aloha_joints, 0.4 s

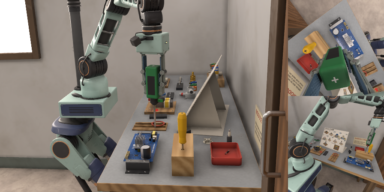R joints 33 33 -32 67 16 85 -134, 378 -440 266, -1 0 -100, -95 30 1, 41. Torso joints 284. Base. Camera 523 -1532 556, -16 95 -28, 99 15 -5
[0.572, 0.576, -0.557, 1.162, 0.288, 1.485, -2.343, 0.30, 0.284, 0.000, 0.000, 0.000]

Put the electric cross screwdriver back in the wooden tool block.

[0.535, 0.679, -0.474, 0.999, 0.288, 1.513, -2.467, 0.23, 0.284, 0.000, 0.000, 0.000]
